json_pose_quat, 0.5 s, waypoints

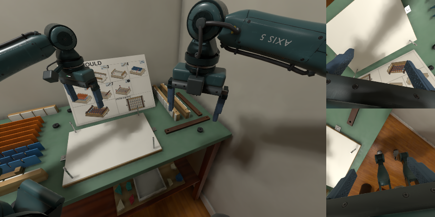R 412 60 259, 0 0 -100, 0 -100 0, 110. L 393 434 212, -1 0 -100, 0 100 0, 110. Base. Head 21 38. Camera 110 31 494, 74 28 -61, 36 -93 0
{"right": {"position": [0.412, 0.060, 0.259], "rotation": [0.000, -1.000, 0.000, 0.000], "gripper": 0.110}, "left": {"position": [0.393, 0.434, 0.212], "rotation": [0.003, -0.001, -1.000, 0.000], "gripper": 0.110}, "base": [0.000, 0.000, 0.000], "head": [0.364, 0.660]}

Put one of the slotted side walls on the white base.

{"left": {"position": [0.393, 0.434, 0.211]}, "base": [0.053, 0.048, -0.275]}
